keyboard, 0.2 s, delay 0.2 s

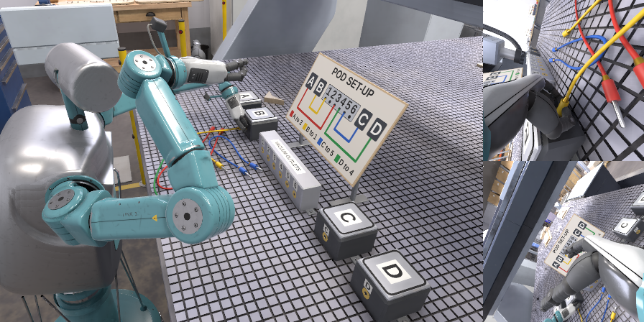R -46 246 800, 20 -5 98, 92 34 -17, 96, tips 15 -12 123, 21 106 124, 4 106 125. L 21 654 1186, 40 91 11, -25 -1 97, 1, tips 21 -35 105, 19 -58 107, 6 -45 63. Base. Camera 677, 1 56 83, 100 -1 0

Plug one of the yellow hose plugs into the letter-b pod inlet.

L> a1 f1 x1 thumb 0 1 1 index 0 0 1
